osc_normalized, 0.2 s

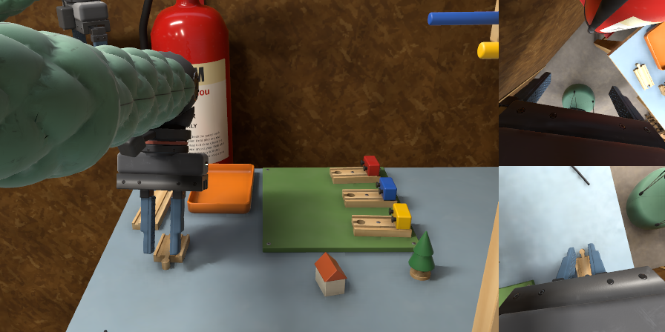R 760 -264 38, -24 -31 -92, -79 61 1, 24. L 814 132 180, 0 0 -100, 0 -100 0, 110. Camera 545 -829 427, 48 77 -43, 84 -54 -2

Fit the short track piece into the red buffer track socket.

[0.000, -0.001, -0.061, 0.000, 0.000, 0.000, 0.63, 0.000, 0.000, 0.000, 0.000, 0.000, 0.000, -1.00]
